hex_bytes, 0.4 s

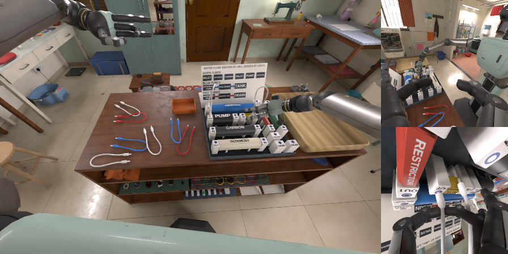R 362 547 573, -57 65 50, -75 -18 -63, 0, tips 0 -11 128, 23 78 145, 0 4 127, -23 78 145. L -180 163 488, 90 17 -41, -41 -1 -91, 43, tips 0 31 129, 23 -102 129, 0 -29 131, -23 -102 129. Base. Head 6 50. Camera 1475, 0 77 63, 100 0 0

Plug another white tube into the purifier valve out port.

7DB7E1816800800800FFC8008008008008008008008008008008008008018057FE800800800A8F800800800800800800800800800800800800800800800800800
